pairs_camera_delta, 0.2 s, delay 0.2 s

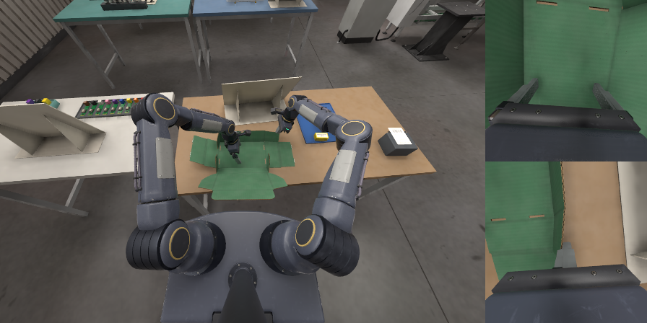R 196 -161 929, -26 48 84, -2 -87 50, 0. L -20 -48 901, 26 48 84, 1 87 -50, 110. Base. Head 0 60. Camera 775, 0 -50 -87

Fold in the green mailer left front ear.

R: position x=-28 y=+30 z=-44 grip=+1 | L: position x=+0 y=+4 z=+6 rotation rx=+0.1 ry=-0.1 rz=-0.1 grip=+1 | base forward=+0 left=+0 turn_left=+0.0
